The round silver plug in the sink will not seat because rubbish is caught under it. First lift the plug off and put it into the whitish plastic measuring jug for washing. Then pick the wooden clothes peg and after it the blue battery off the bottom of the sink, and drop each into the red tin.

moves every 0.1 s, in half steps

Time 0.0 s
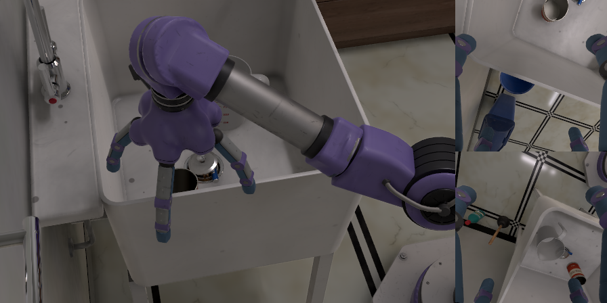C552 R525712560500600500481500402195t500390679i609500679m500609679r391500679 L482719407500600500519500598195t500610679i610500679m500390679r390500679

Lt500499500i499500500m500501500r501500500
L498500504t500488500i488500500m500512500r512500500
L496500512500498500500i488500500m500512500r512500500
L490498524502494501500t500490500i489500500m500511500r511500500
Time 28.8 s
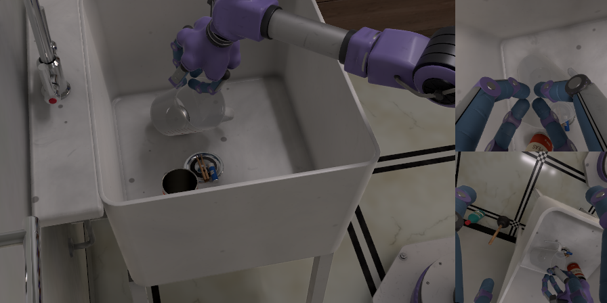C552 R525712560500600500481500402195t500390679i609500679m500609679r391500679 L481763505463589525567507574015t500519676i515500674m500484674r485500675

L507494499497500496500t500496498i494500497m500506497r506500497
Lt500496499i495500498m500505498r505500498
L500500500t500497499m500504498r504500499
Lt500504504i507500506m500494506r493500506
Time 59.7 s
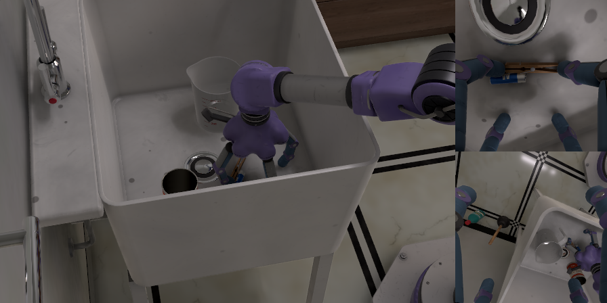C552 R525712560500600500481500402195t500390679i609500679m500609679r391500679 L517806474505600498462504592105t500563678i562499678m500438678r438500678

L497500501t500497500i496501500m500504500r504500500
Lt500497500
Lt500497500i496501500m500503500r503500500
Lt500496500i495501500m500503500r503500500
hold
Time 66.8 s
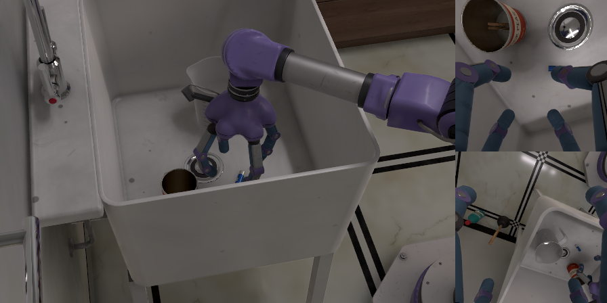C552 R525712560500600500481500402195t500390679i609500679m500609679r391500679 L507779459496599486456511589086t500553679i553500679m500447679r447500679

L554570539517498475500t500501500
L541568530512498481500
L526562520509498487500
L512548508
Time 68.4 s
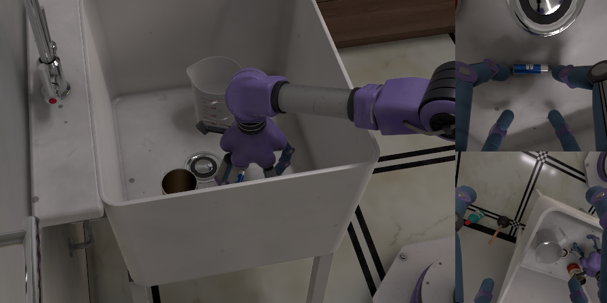C552 R525712560500600500481500402195t500390679i609500679m500609679r391500679 L517804466509600497453506588088t500554679i554500679m500446679r446500679

L500516500501498503500t500494500i494500500m500506500r506500500
L497510501t500488500i488500500m500512500r512500500
L493504501t500495500i496500500m500504500r504500500
L494502504t500496498i494501498m500506498r507500498
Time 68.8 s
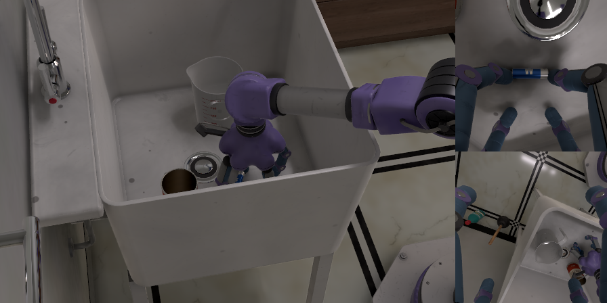C552 R525712560500600500481500402195t500390679i609500679m500609679r391500679 L516805466508600498453506588073t500546679i547498679m500454679r454500679

L495504502t500496498i493502498m500506498r507500498
L495502502r507500498
L496502500t500496499m500505499
Lt500496499
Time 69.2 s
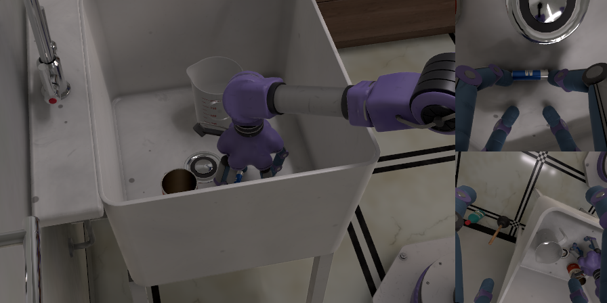C552 R525712560500600500481500402195t500390679i609500679m500609679r391500679 L515806467508600498453506588065t500545678i545497678m500460677r460500677

Li495504499
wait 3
L500496500
L500490500i495506499
L500480500
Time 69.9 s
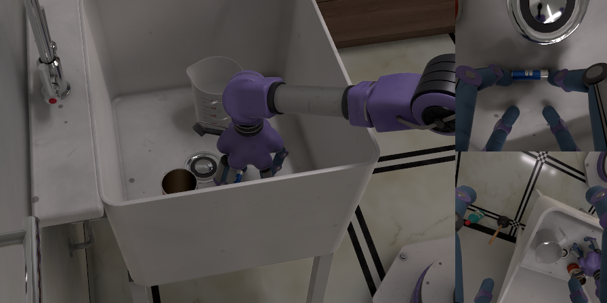C552 R525712560500600500481500402195t500390679i609500679m500609679r391500679 L515805467508600498453505588065t500545678i545498678m500460677r460500677

L502474501
L500470500
L500472500
L500478500
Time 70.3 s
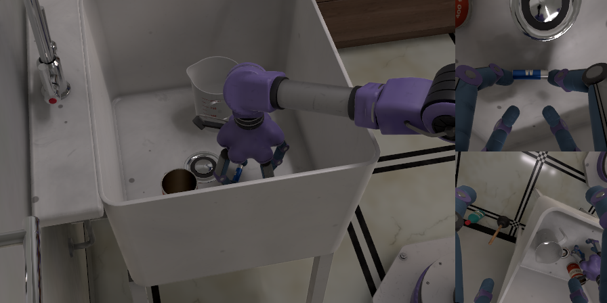C552 R525712560500600500481500402195t500390679i609500679m500609679r391500679 L515799467508600498453505588065t500545678i545498678m500460677r460500677

L500484500
L500492500
hold
hold
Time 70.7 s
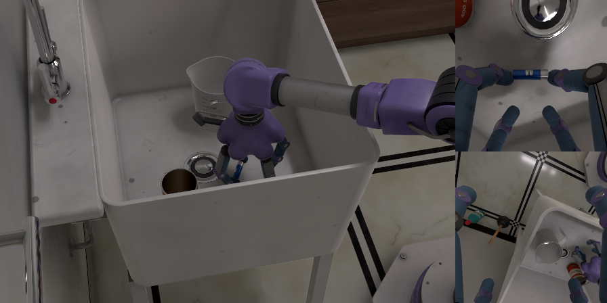C552 R525712560500600500481500402195t500390679i609500679m500609679r391500679 L515797467508600498453506588065t500545678i545498678m500460677r460500677

hold
L497492496
L492484494
L488472489499500502500
L483462485
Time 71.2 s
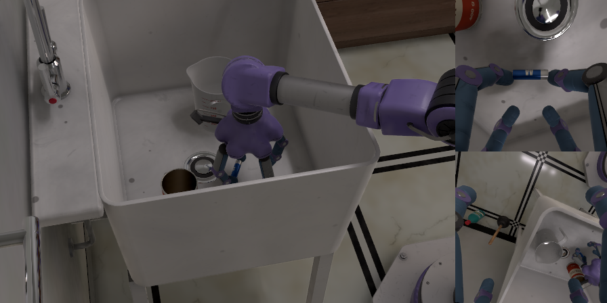C552 R525712560500600500481500402195t500390679i609500679m500609679r391500679 L514794465507600498453505588065t500545678i545498678m500460677r460500677

L477450479499500502500
L468440475497498501500
L461432471
L454428468497500501500
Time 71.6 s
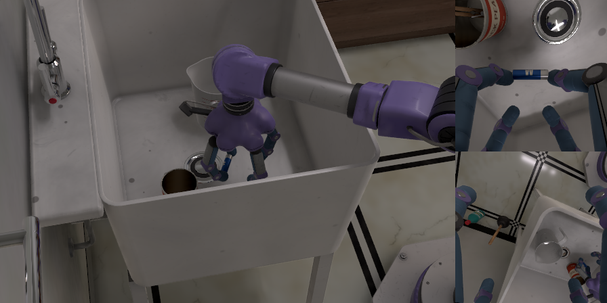C552 R525712560500600500481500402195t500390679i609500679m500609679r391500679 L508782460506600497452506588065t500545678i545498678m500460677r460500677

L444436460495500502500
L438448459
L432472461496500500500
L435496465496500500500
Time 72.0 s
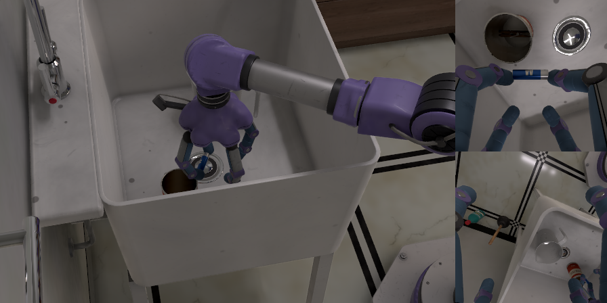C552 R525712560500600500481500402195t500390679i609500679m500609679r391500679 L495771452505600494452508587065t500545678i545498678m500460677r460500677

L445514472496500500500
L456520480496500500500
L471520487
L481514493
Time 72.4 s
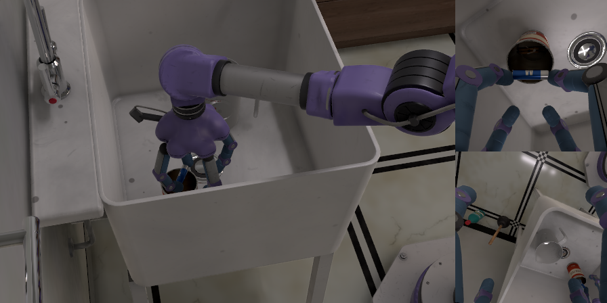C552 R525712560500600500481500402195t500390679i609500679m500609679r391500679 L486775447506599491452511587065t500545678i545498678m500460677r460500677

L491508495
L496502500
hold
hold
hold
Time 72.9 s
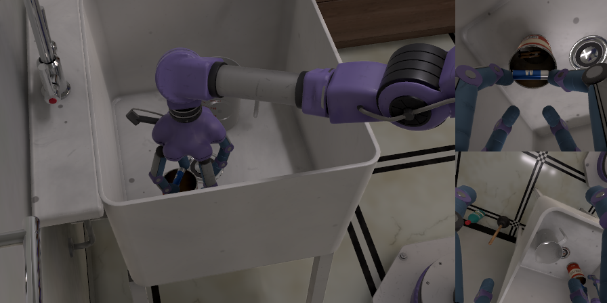C552 R525712560500600500481500402195t500390679i609500679m500609679r391500679 L485776447506599491452510587065t500545678i545498678m500460677r460500677

Lt500498500i497503499
Lt500501500i499500500
Lt500502500i502500500m500498500r498500500
Lt500504500i504500500m500495500r495500500
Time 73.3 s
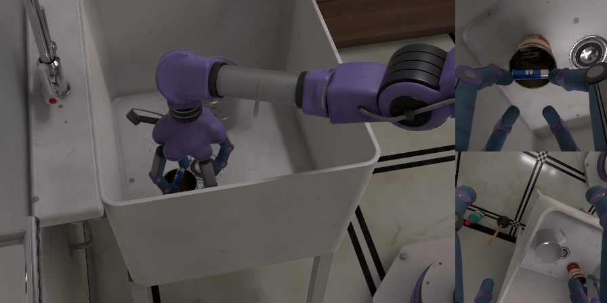C552 R525712560500600500481500402195t500390679i609500679m500609679r391500679 L485776447506599491452510587068t500547679i547498679m500460677r460500677

Lt500507500i508501500m500490501r489500501
Lt500507500i507502500m500490501r489500501
Lt500503500i504502500m500491501r492500501
Lm500495501r495500501
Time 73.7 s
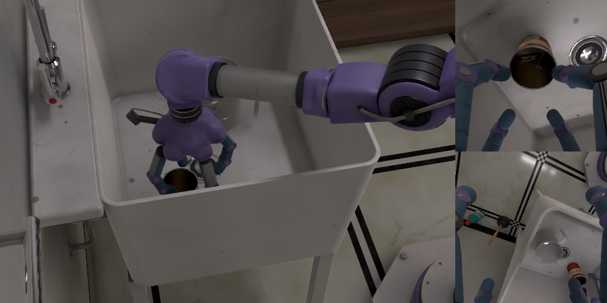C552 R525712560500600500481500402195t500390679i609500679m500609679r391500679 L485776447506599491452510587085t500554679i553500679m500449678r449500678

Lm500497501
hold
hold
hold
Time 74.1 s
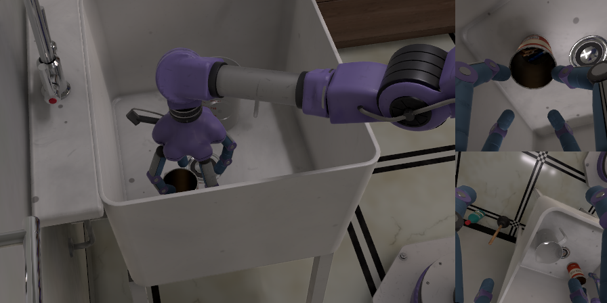C552 R525712560500600500481500402195t500390679i609500679m500609679r391500679 L485776447506599491452510587086t500553679i553500679m500447679r447500678

Lm500499500
hold
hold
L500492500
L502484501t500506500i506500500m500494500r493500500
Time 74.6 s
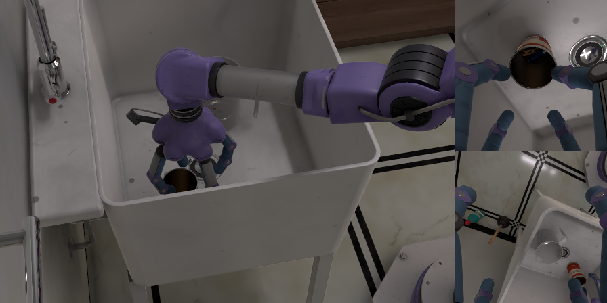C552 R525712560500600500481500402195t500390679i609500679m500609679r391500679 L485775447506599491452510587087t500553679i553500679m500447679r447500678

L507470504t500507500i507500500m500493500r492500500
L514460507r494500500
L531452514t500510500i510500500m500490500r490500500
L545448521t500506500i506500500m500494500r494500500
